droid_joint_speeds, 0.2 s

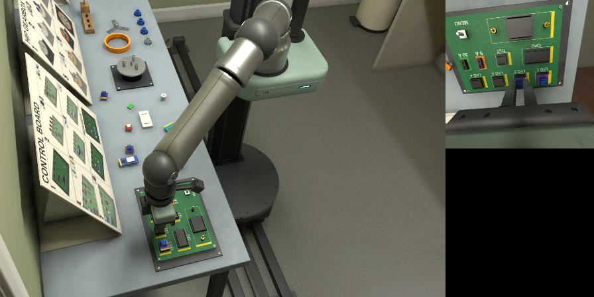R joints 31 60 -24 66 24 59 33, 518 -457 45, 0 0 -100, 100 -1 0, 13. Torso joints 530. Base. Camera 1128 -618 1087, -59 29 -76, 31 94 11

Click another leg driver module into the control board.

[0.01, 0.04, 0.01, 0.00, 0.01, -0.04, 0.00, 1.00, -0.001, 0.000, 0.000, 0.00]
